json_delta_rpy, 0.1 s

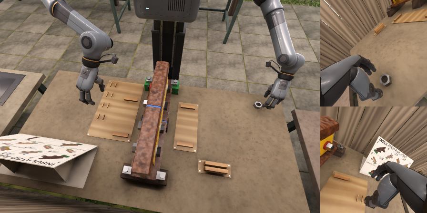R 481 -248 212, 0 1 -100, 94 -34 0, 57, tips 17 10 123, 27 83 124, 6 84 124, -13 40 66. L 282 583 57, 0 0 -100, -99 17 0, 53, tips 17 -12 124, 27 -82 125, 6 -82 124, -13 -40 67. Base. Camera 840 87 795, -51 -8 -86, -15 99 0

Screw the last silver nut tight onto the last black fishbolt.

{"left": {"position": {"x": 1.0, "y": -4.3, "z": -8.0}, "grip": 0.45}}
